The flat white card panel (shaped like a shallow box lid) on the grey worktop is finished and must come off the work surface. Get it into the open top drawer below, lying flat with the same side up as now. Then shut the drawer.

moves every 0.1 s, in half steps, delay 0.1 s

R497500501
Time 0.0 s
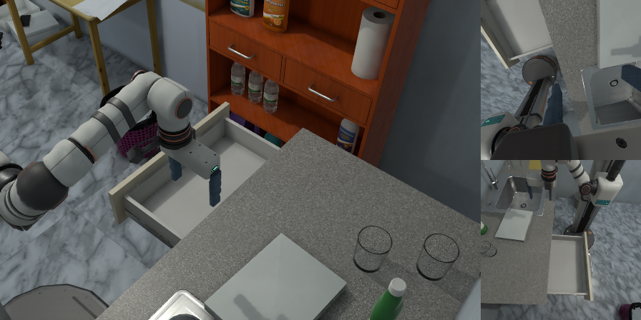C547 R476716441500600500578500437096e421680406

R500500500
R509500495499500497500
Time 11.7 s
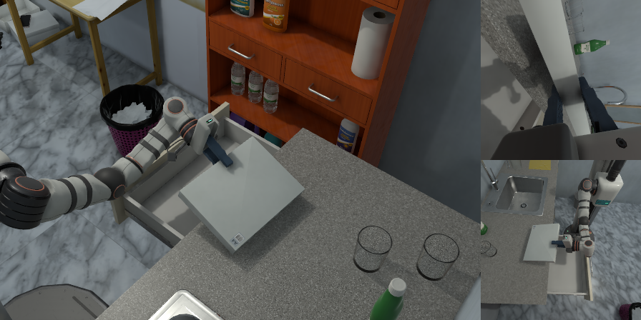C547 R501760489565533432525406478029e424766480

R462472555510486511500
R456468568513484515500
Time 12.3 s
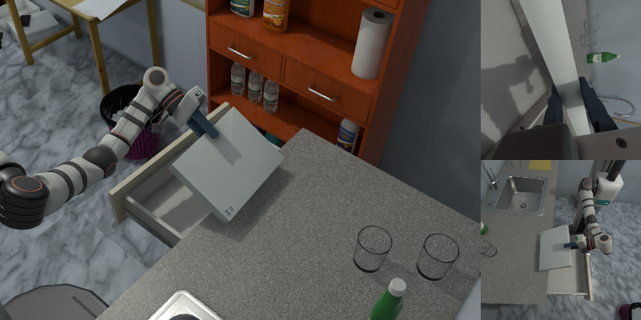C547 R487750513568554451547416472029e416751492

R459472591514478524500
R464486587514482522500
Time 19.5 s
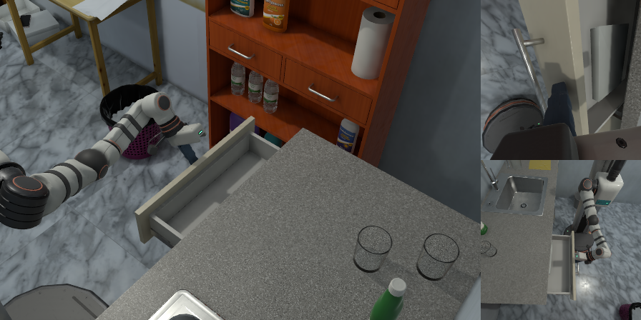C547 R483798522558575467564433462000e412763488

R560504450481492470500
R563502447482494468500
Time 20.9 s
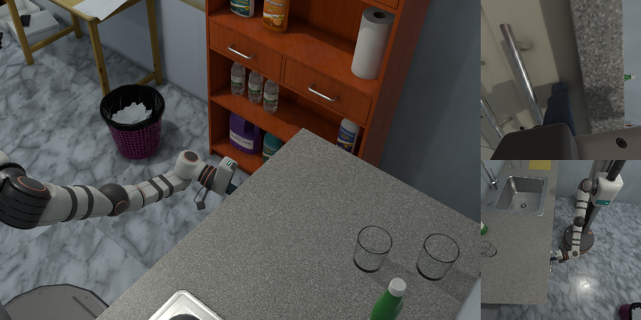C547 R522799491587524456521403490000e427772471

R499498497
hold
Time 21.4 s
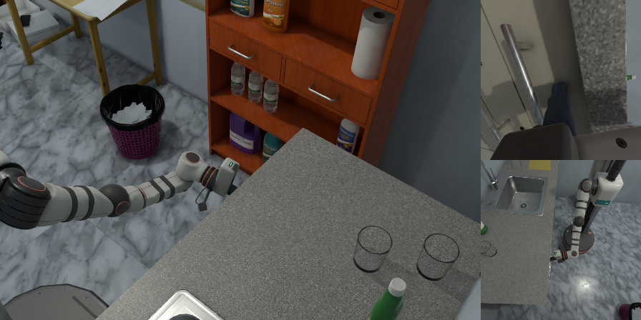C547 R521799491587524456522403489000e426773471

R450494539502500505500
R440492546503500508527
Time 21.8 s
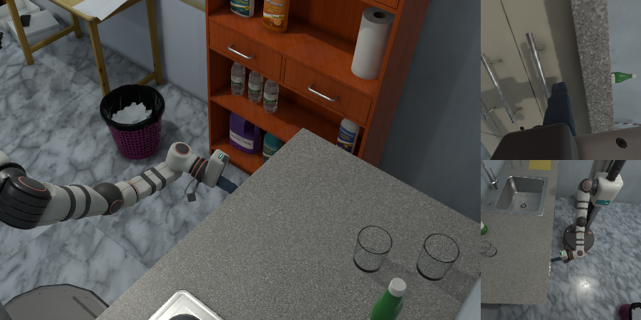C547 R510798500585530457527405487011e419775475

R451468537507500514537
R464466528508502512540
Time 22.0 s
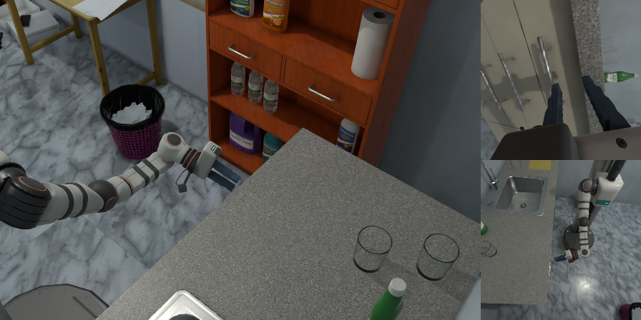C547 R503794506583537459533407484056e416774477

R471468522506502511529
R474472519504500511515
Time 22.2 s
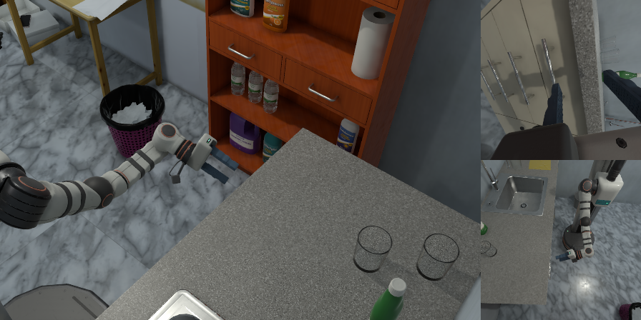C547 R500791509581542459538409481085e414773479

R479478513503500508500
R485484509502500505500
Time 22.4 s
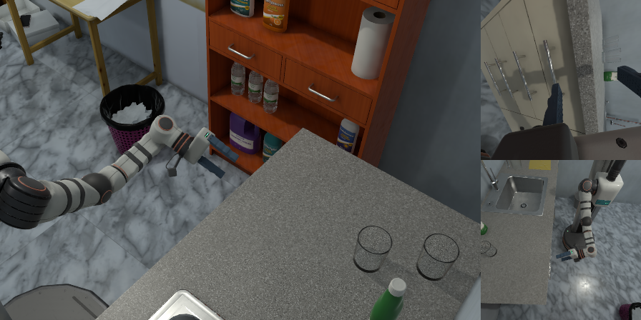C547 R497788510580545460541411480096e413772481

hold
R497496501
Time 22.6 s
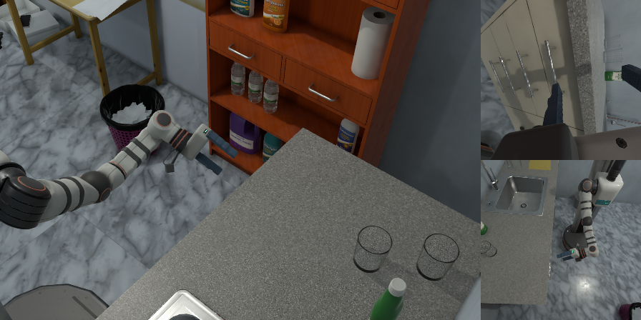C547 R497787511579546460542411480096e413771481

hold
hold
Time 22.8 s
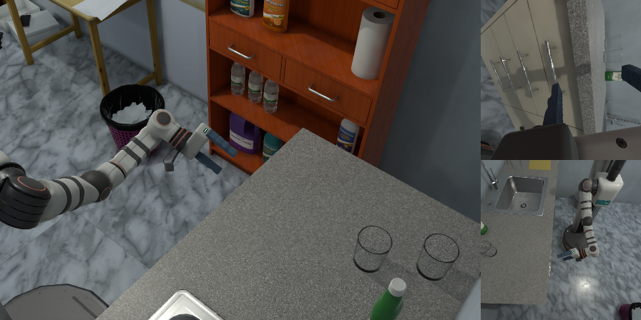C547 R497787511579546460542411480096e413771481

hold
hold
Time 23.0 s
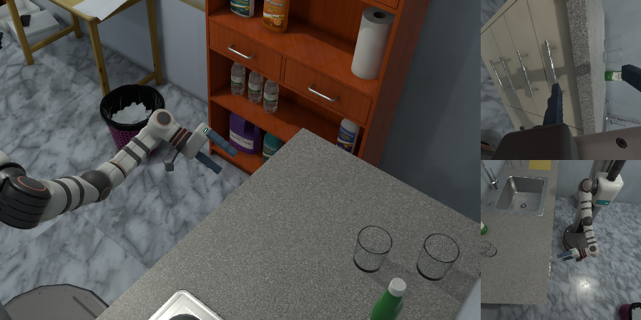C547 R497787511579546460542411480096e413771481

hold
hold
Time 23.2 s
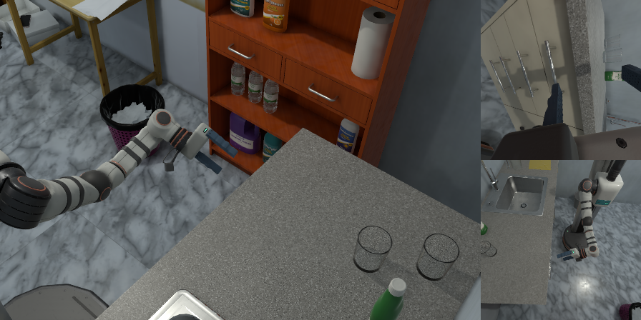C547 R497787511579546460541411480096e413771481

hold
hold
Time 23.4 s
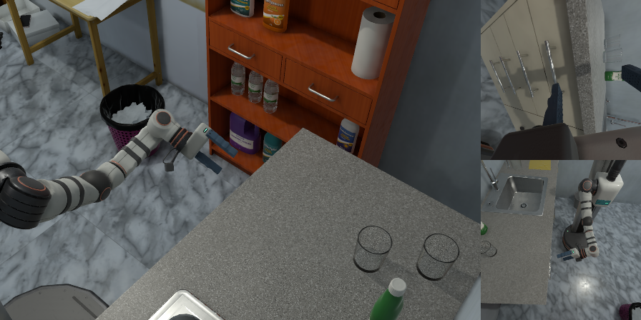C547 R497787511579546460541411480096e413771481

done
